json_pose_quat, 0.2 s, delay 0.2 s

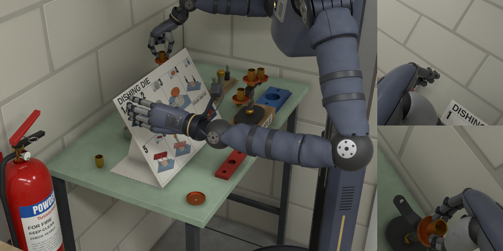R 442 -490 174, 0 1 -100, 99 -12 0, 21, tips 15 28 124, 24 63 125, 7 64 125, -10 40 63, -21 40 57. L 476 133 304, 36 -91 -18, -90 -29 -32, 96, tips 15 12 123, 21 -106 124, 4 -106 125, -13 -107 122, -28 -104 102. Base. Camera 447 1398 989, -4 -86 -51, -100 6 -2
{"right": {"position": [0.442, -0.490, 0.174], "rotation": [0.003, -0.749, -0.662, -0.001], "gripper": 0.021, "thumb": [0.015, 0.028, 0.124], "index": [0.024, 0.063, 0.125], "middle": [0.007, 0.064, 0.125], "ring": [-0.010, 0.040, 0.063], "little": [-0.021, 0.040, 0.057]}, "left": {"position": [0.476, 0.133, 0.304], "rotation": [0.268, 0.557, -0.530, 0.580], "gripper": 0.096, "thumb": [0.015, 0.012, 0.123], "index": [0.021, -0.106, 0.124], "middle": [0.004, -0.106, 0.125], "ring": [-0.013, -0.107, 0.122], "little": [-0.028, -0.104, 0.102]}, "base": [0.000, 0.000, 0.000]}

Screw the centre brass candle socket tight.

{"right": {"position": [0.444, -0.491, 0.175], "rotation": [-0.001, -0.954, -0.301, 0.003], "gripper": 0.005, "thumb": [0.016, 0.037, 0.122], "index": [0.023, 0.057, 0.124], "middle": [0.006, 0.059, 0.123], "ring": [-0.010, 0.040, 0.059], "little": [-0.021, 0.040, 0.054]}, "left": {"position": [0.476, 0.133, 0.303]}}
